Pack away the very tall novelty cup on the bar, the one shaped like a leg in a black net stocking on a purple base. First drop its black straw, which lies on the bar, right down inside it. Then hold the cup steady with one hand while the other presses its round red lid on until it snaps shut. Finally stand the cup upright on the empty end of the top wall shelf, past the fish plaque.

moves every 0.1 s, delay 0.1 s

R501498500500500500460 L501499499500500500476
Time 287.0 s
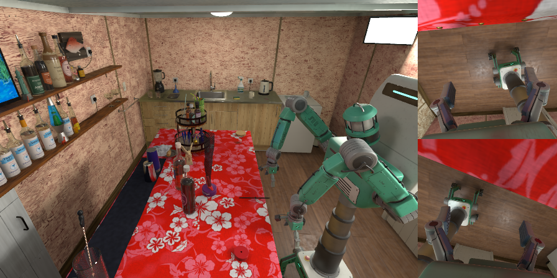C529 R603744549500600500493500600116e635614570 L603744437500600500493500600116e643615426

R502491500500500500460 L500491500
R503479499500500500460 L499480500500500501500
R501465495 L494468498500501504500
R496455489500501500460 L487459495500502505500
R484460480500502500460 L475461490501503507500
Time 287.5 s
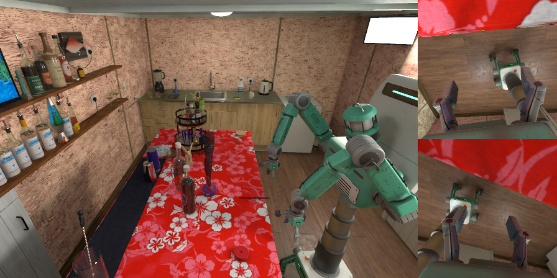C529 R603734548500600500493500600069e640609573 L601735437497600500494500600099e647611425

R471473469500502500475 L463472484501503510500
R461486462 L454485478501504511500
R458493460500501500500 L450493476500504511500
R459496461500502500500e473522478 L451497476500504512500
R461495462e474524477 L452496476501504513500
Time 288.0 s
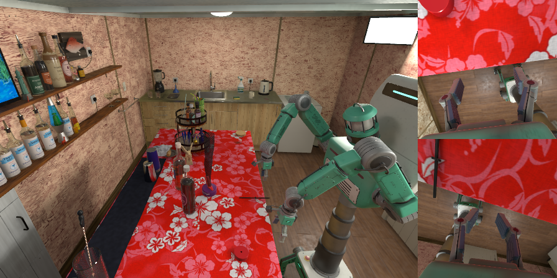C529 R586724530500600500496500600037e638610567 L579724427479598501501499600092e650609416

R461495462500502501500e475526475 L453496477501504513500
R460495462500502501500 L453496477500504513500
R460496463500502501500 L453497478500504513500
R463496465499502501500 L456497480501504512500
R470496472 L464496483500503510500
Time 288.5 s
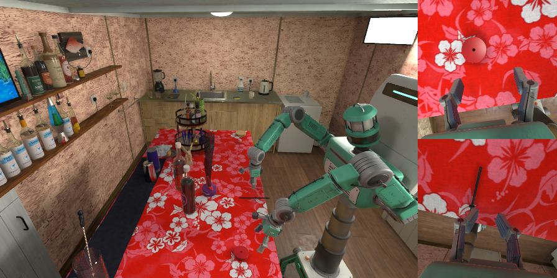C529 R564722510501600501500499600037e626623553 L553723414458591504509499600092e642618405

R479497480 L475496488500502507500
R489497490 L487497495500501504500
R497498498
L501497503
L502497503500500501500
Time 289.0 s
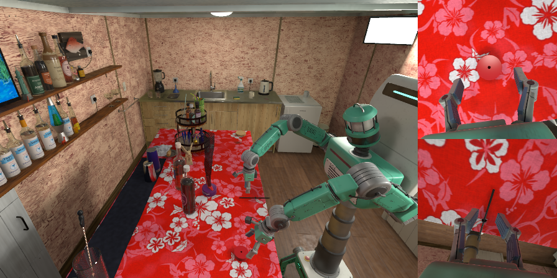C529 R556721501500600500501500600037e622633545 L543723409451587506512500599092e638624399

hold
hold
hold
hold
R502497502 L502497502
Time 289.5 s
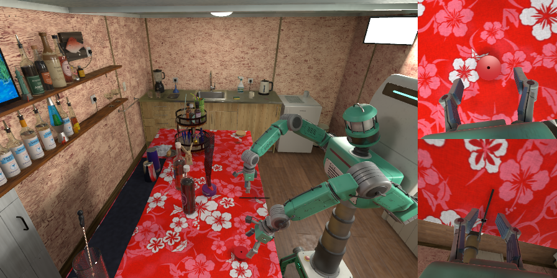C529 R556721502500600500501500600037e622633546 L543723409450587506512500599092e639624399

hold
L502497502
hold
hold
R502509502500502500500 L496507502
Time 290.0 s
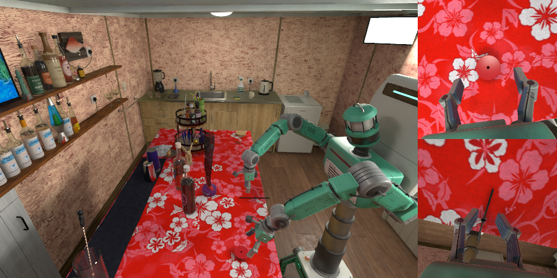C529 R556721502500600500501500600037e622632546 L544722409450587506512500599092e639623399

R503519503500504500500 L490515504
R503525503500504500500 L487520504
R502524503500503500500 L488519504
R502521503500502500500 L493517503
R502516502 L496515502
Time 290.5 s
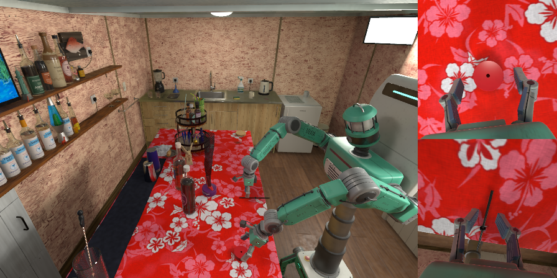C529 R557732503500600500506500600037e620636544 L538732410451587506512500599092e633631401

R502515502500501500500 L498513501
R502513501 L499512501
R501507501 L500507501
hold
hold
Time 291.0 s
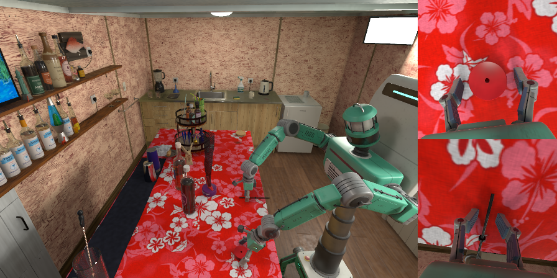C529 R557739503500600500507500600037e618640543 L536738410450587506512500599092e629636401

hold
hold
R501498501500500501464 L501498501500500500464
hold
R502498501500500500500
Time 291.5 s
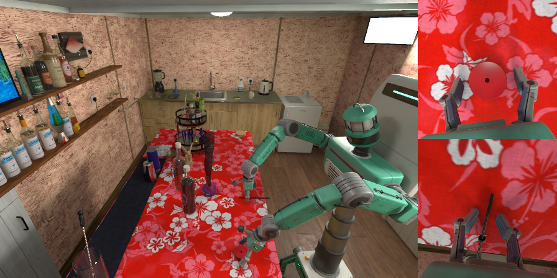C529 R557739503500600500507500600037e618640543 L536738410450587506512500599092e629636401

hold
hold
hold
hold
hold
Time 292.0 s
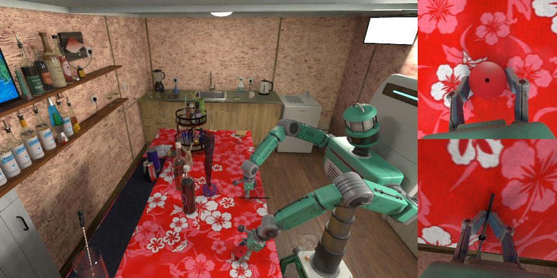C529 R557739503500600500507500600006e618640543 L536738410450587506512500599066e629636401

R501492502 L501493501
R501481502 L501485502
R502467501499499502500 L502474502
R503454501499498503500e510479509 L504464503
R504446501498497506500 L507458505500502500500
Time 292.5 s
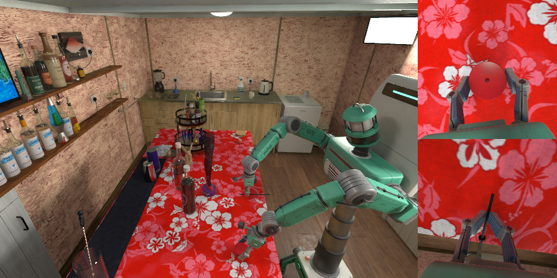C529 R557729503498600499506501600006e620635544 L536731410450587506512500599066e631633401

R504444501497496509500 L509456507500503500500
R504445500496495512500 L511456509500503500500
R505448499495494514500 L513457511500504500500
R505450500494493516500 L515458513499505500500
R505451501494493517500 L517459515499506500500e518484493
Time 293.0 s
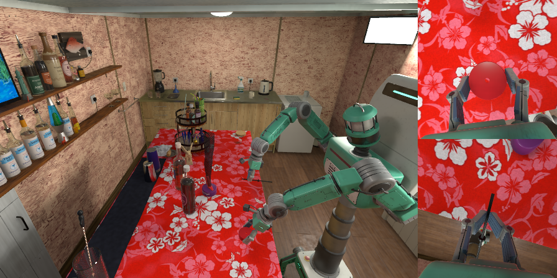C529 R558701502478597491497508600006e633616551 L541709414450586509517500598066e641620400

R505453501494493516500 L519460517500507500500e518486491
R505453500494493516500 L519461516500507500500
R505453499494493516500 L519461516500507500500
R505452499494493517500e524485519 L519461516500506499500
R505453500495493517500 L519460516500506499500
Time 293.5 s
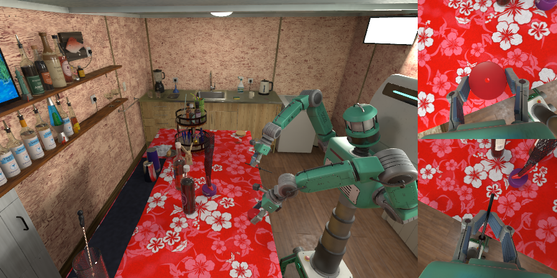C529 R560676502452584476480516597006e650601561 L551688423452586514529500596066e653610398

R505452501494493517500 L519461517500507500500
R505452500494492516500 L520461517500507500500
R505453500494493516500 L520461516501507500500
R505453500494493517500 L519461516500507500500
R505453499494493517500 L519461516500506500500
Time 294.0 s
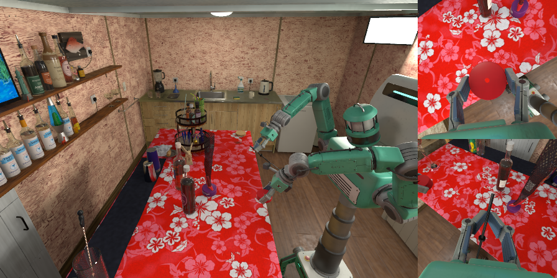C529 R563651501434563460462518591006e664595571 L561668431454586521541500591066e665603396

R506452500495493516500 L519461516500506500500
R506452500494493516500 L519461516500507500500
R506452500494493517500 L519461516500507499500
R505453500494493517500 L519461516500506499500
R506452499494493517500 L519461516500506500500
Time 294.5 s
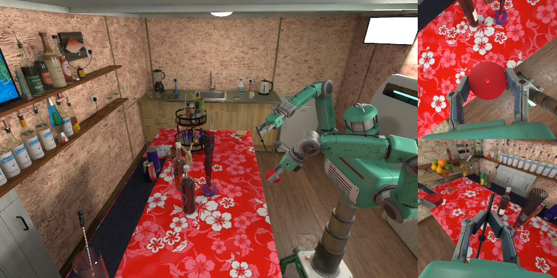C529 R565626500425536445445513583006e673593580 L570647440457587526552500586066e673599396

R506453500494492517500 L519462516500507500500
R506453500495493516500 L519463515500507500500
R506455500495493516500 L517467514500506500500
R505462499495494513500e495504511 L514473511500504500500
R504473500496496510500e495503506 L510480508501503500500
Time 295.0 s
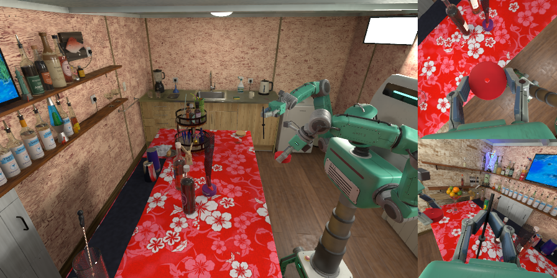C529 R568602500426507433433503574006e674595590 L579628447460587530561500579066e678596398

R503484499498498506500e495502503 L506488504
R502493499499499502500e496502501 L503495501500501500500
Re497501500
hold
hold
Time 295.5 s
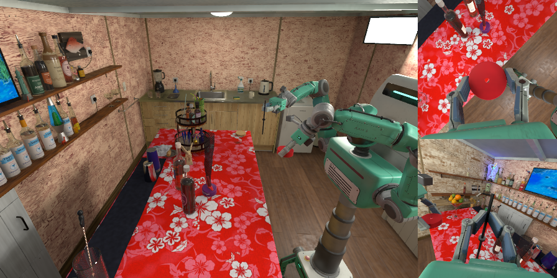C529 R568596500428500430430500572006e673596591 L581624449461587531563500578066e679596399

hold
hold
R502499499 L501499498
hold
hold
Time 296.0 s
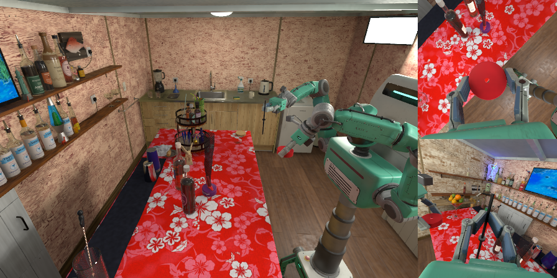C529 R568596500428500430430500572006e674595591 L581625449461587531563500578066e679596399

hold
hold
R502499500500500501500 B503499500
B511496499
B522492499
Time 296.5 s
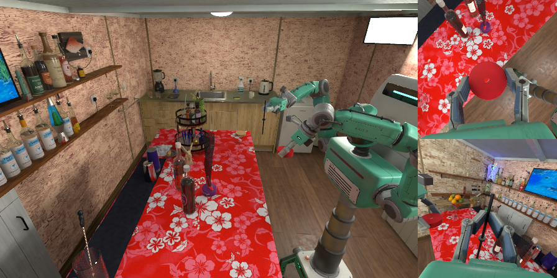C529 R568596500428500430430500572006e673595591 L581624449461586531563500578066e678596399

B534488499
B545485498
B553482497
B558480497
B561479497
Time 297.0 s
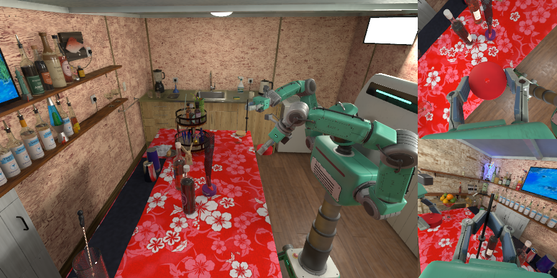C529 R545596507428500431431500572006e654595597 L557625456461587532563500577066e657596405

B561480497
B559481497
B554482497
B548484497
B539487498
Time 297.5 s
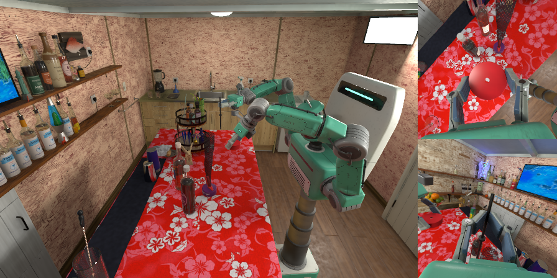C529 R513597518427500432432500573006e623595606 L524625467462587532564500577066e625596414

B528491499
B516494499
hold
hold
hold
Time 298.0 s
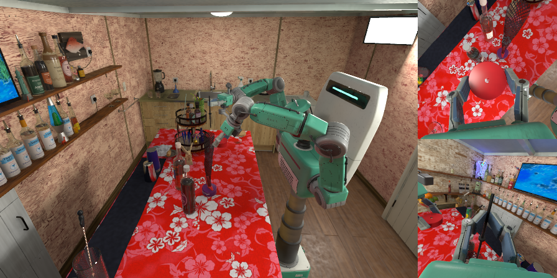C529 R502596522427500432432500573006e611595609 L514625470462587532565500576066e611596417

L501499498
hold
hold
hold
hold
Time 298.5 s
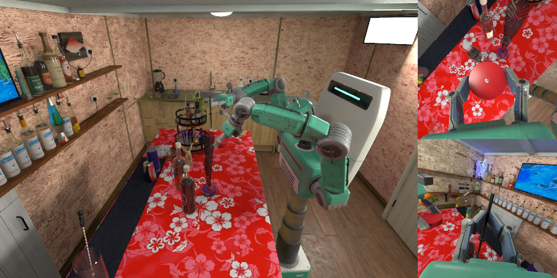C529 R503596521427500432432500573006e611595609 L514625470462587532565500576066e611596418

hold
hold
R499508498
R497519497
R498531497500499500500e497497487
